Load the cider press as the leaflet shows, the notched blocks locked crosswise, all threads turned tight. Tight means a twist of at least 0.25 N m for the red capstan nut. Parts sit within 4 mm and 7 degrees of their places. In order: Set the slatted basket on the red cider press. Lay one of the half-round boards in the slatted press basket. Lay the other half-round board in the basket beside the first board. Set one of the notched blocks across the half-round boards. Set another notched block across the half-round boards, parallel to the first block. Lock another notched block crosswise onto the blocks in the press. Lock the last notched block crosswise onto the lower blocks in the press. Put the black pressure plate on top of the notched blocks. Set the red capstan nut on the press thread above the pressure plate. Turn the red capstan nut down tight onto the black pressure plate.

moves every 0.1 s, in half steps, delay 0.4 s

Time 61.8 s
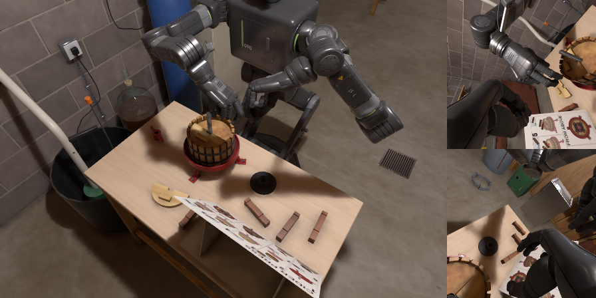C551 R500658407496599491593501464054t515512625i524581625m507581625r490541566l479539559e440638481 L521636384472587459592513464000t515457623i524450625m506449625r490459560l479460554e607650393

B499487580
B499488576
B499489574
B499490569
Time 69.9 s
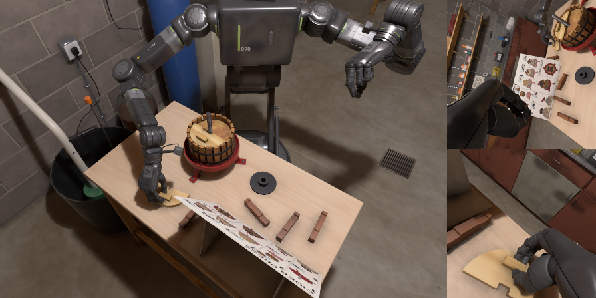C551 R439726380517598496464503407013t515532624i523560626m506560625r490540561l479540555e406667476 L591636406503587450595513528000t515457623i524450625m506449625r490459560l479460554e654651469

R504400518500484500500e482456508
R507404532502472500500r499501499l500501499
R509400546502460500500
R513400560500448500500
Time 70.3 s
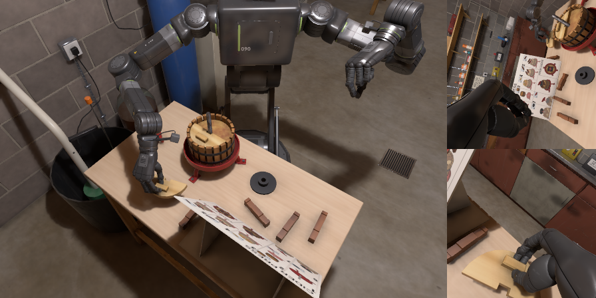C551 R440710380517598496464503407013t515532624i524560625m507560625r490540558l479540553e404662476 L591636406503587450595513528000t515457623i524450625m506449625r490459560l479460554e654651469

R516400572500436498500t503522492r500502499
R518404580500428498500
R518406582500426500500
R518410582500426500500
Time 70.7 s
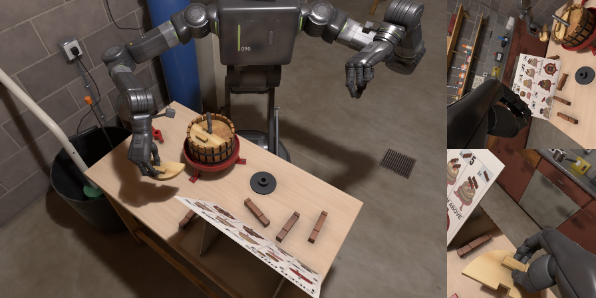C551 R441690386517598500481503402013t515532624i524560625m507560625r490542557l478541551e400653480 L591636406503587450595513528000t515457623i524450625m506449625r490459560l479460554e654650469

R520410583502424498500
R522412583502424498500
R522412581502426500500
R524418577502426500500
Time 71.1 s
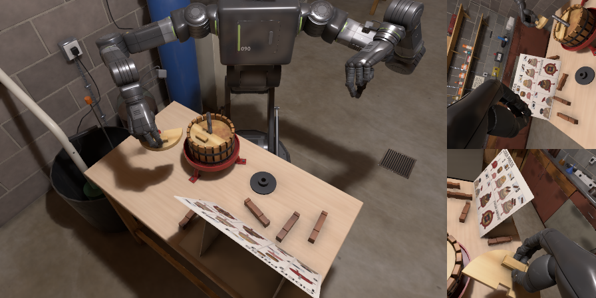C551 R444671402515599507527503404013t515532624i524560625m507560625r490543556l478542551e395645488 L590636406503587450595513528000t515457623i524450625m506449625r490459560l479460554e654650469

R528426573502426500500e513488460
R536440565502426500500
R545452557502426500500
R557468547502426500500
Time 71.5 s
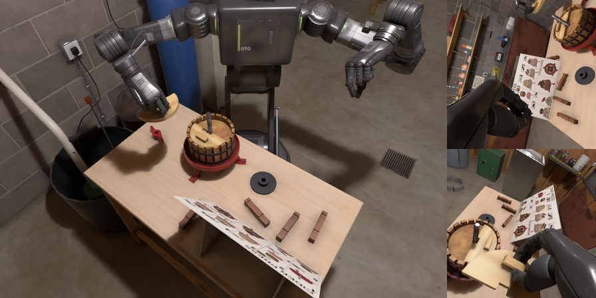C551 R448653418510599514571503430013t515532624i524560625m507560625r490543556l478542551e395642488 L590636406503587450595513528000t515457623i524450625m506449625r490459560l479460554e654650469

R565484538502426500500e538494429
R575502528502426500500e542490429
R586518518502426500500e546486431
R594536508502428500500e560496421
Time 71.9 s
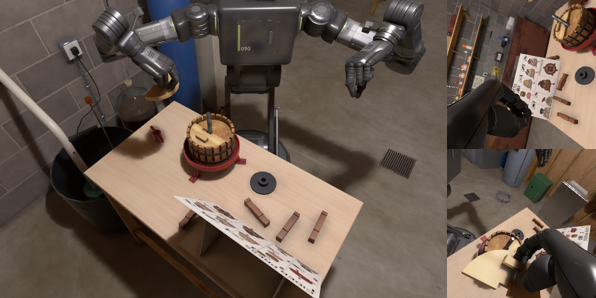C551 R454641432501599517597503474013t515532624i524560625m507560625r490543556l478542551e398640478 L590636406503587450595513528000t515457623i524450625m506449625r490459560l479460554e654650469

R602548500502428500500e572498418
R600562498502432500500e574500424
R590568496500440498500e570498438
R572578498500450498500e555502455
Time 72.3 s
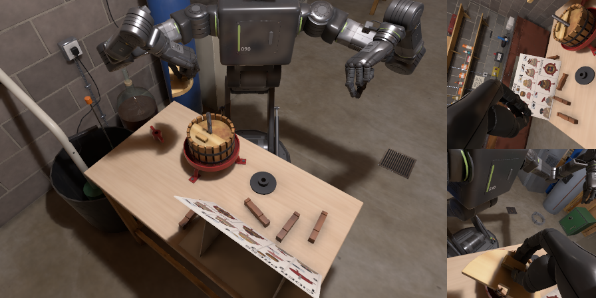C551 R468641438492598515597504526013t515532624i524560625m507560625r490543556l478542551e407638464 L591636406503587450595513528000t515457623i524450625m506449625r490459560l479460554e654651469

R550584501500464498500e541514471
R528588503498480500500e518532488
R510592502e502544502
R500580502e496542508
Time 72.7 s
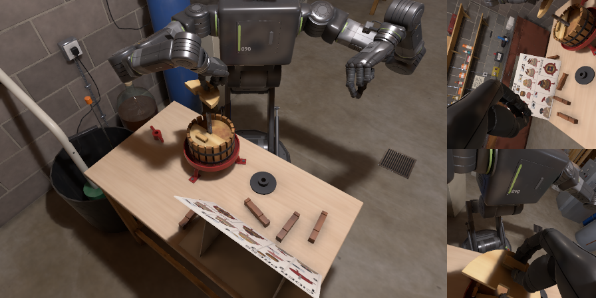C551 R488653437485598511574503567013t515532624i524560625m507560625r490543556l478542551e421638449 L591636406503587450595513528000t515457623i524450625m506449625r490459560l479460554e654651469

R496562502500500498500e494532510
R498536502
hold
hold
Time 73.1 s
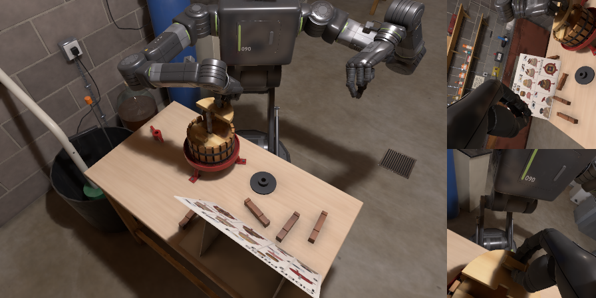C551 R496671437484598508561504579013t515532624i524560625m507560625r490543556l478542551e426643445 L591636406503587450595513528000t515457623i524450625m506449625r490459560l479460554e654651469

hold
hold
hold
R498498502
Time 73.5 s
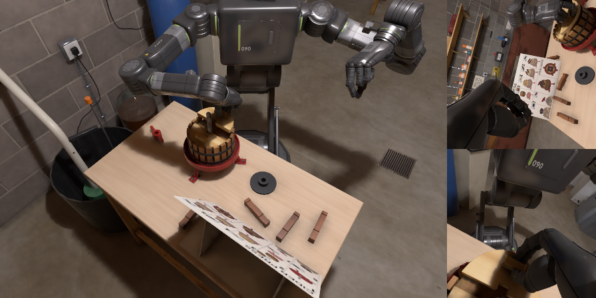C551 R495680437484598508561503579013t515532624i524560625m507560625r490543556l478542551e425648447 L591636406503587450595513528000t515457623i524450625m506449625r490459560l479460554e654650469

hold
R498498504
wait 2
R498498502
R496498500
R492500496
R488504490
R486508486
R486512486
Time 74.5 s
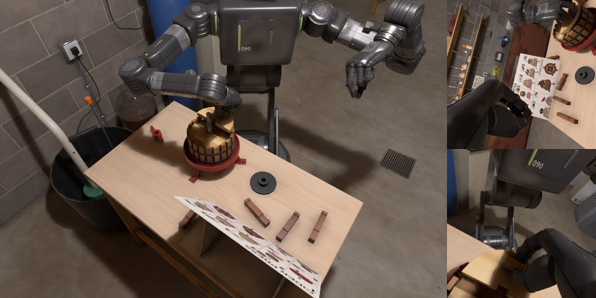C551 R495680437484598508561503579013t515532624i524560625m507560625r490543556l478542551e425648447 L591636406503587450595513528000t515457623i524450625m506449625r490459560l479460554e654650469

R490516492
R494520498500500500500
R498524502
R500526502
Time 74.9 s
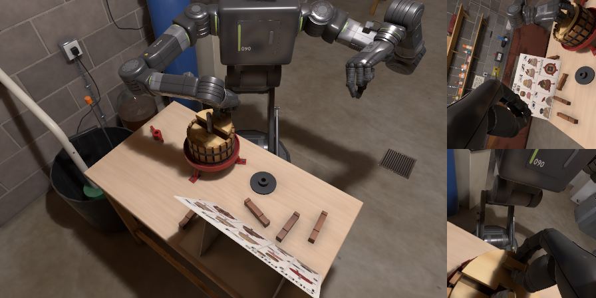C551 R493681435484598508561503579013t515532624i524560625m507560625r490543556l478542551e425648447 L591636406503587450595513528000t515457623i524450625m506449625r490459560l479460554e654650469

R500526502
R498524502
Rt503519493i497487495m498487494
hold
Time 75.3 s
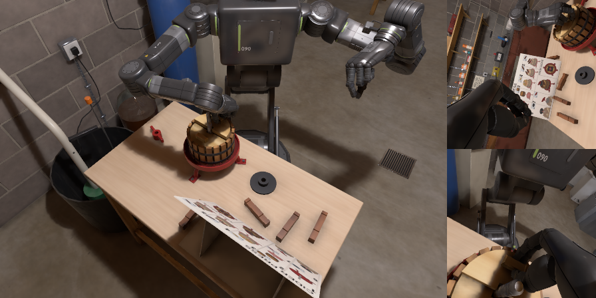C551 R492685433484598509561503579013t515532624i524560625m507560625r490543556l478542551e424650448 L591636406503587450595513528000t515457623i524450625m506449625r490459560l479460554e654650469

R496510500
hold
Rt502517494i498485494
R498504500
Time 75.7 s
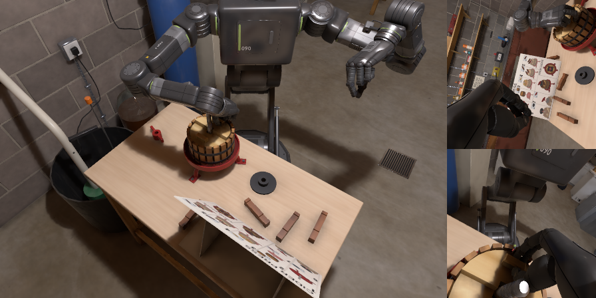C551 R493689434484598508561504579012t516535623i524562626m506562626r490543556l478542551e425652448 L591636406503587450595513528000t515457623i524450625m506449625r490459560l479460554e654650469

R498492500
R496478500
R498464500
R498460502
R500464502t502521492i498489496m500490495
R500474504e498482498
R500484502
